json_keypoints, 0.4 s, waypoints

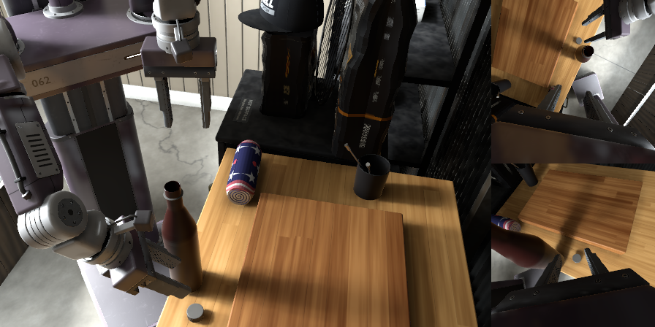R 582 -43 150, 10 55 -83, 98 -18 0, 54. L 435 71 357, 0 0 -100, -56 -83 0, 55. Camera 1013 -172 818, -62 39 -68, 53 85 0
{"right": {"points": [569.7, -109.1, 249.5, 545.7, -36.3, 150.1, 618.1, -49.8, 150.0]}, "left": {"points": [435.3, 71.4, 476.6, 414.6, 40.4, 356.6, 456.2, 102.4, 356.6]}}

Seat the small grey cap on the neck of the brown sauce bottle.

{"right": {"points": [570.6, -103.6, 151.1, 546.6, -30.8, 51.7, 619.0, -44.3, 51.6]}, "left": {"points": [435.4, 71.1, 391.6, 414.6, 40.0, 271.6, 456.3, 102.1, 271.6]}}
